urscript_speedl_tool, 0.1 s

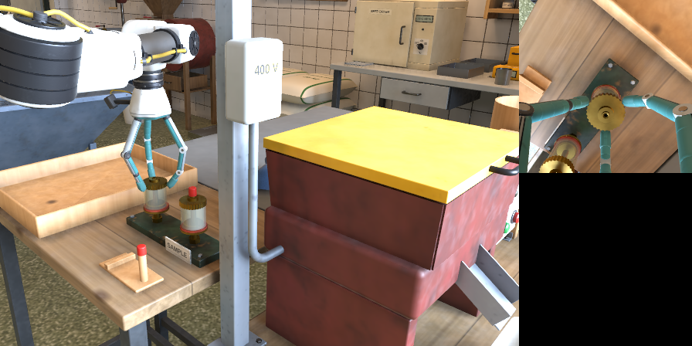R -217 386 951, 0 100 0, 61 0 80, 52, tips 0 -33 199, 29 17 200, -27 16 200. Base. Camera 1348, 1 36 93, 100 -1 0

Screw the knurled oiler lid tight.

speedl(in_tool([-0.004, -0.003, -0.001, 0.01, 0.01, 2.07]), a=5)
rq_move(206)
set_thumb([0.000, 0.067, -0.022])
set_index([-0.086, -0.044, -0.030])
set_middle([0.085, -0.044, -0.032])
set_base([0.000, 0.000, 0.00])
